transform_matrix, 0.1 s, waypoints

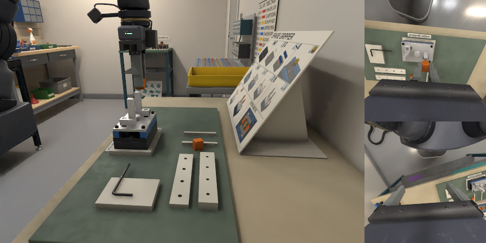R 274 -121 320, 0 0 -100, 0 100 0, 110. L 424 290 158, 0 0 -100, -22 97 0, 16. Base. Camera 693 -208 266, -29 89 -36, 95 31 -1
right matrix: -1.000 0.000 -0.002 0.274 0.000 1.000 -0.001 -0.121 0.002 -0.001 -1.000 0.320; gripper: 0.110
left matrix: -0.974 -0.224 0.002 0.424 -0.224 0.974 0.000 0.290 -0.002 0.000 -1.000 0.158; gripper: 0.016
base: 0.000 0.000 0.000

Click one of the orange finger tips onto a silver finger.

right matrix: -1.000 0.000 -0.001 0.273 0.000 1.000 -0.001 -0.121 0.001 -0.001 -1.000 0.320
left matrix: -0.973 -0.230 0.003 0.415 -0.230 0.973 -0.001 0.288 -0.003 -0.002 -1.000 0.155; gripper: 0.000
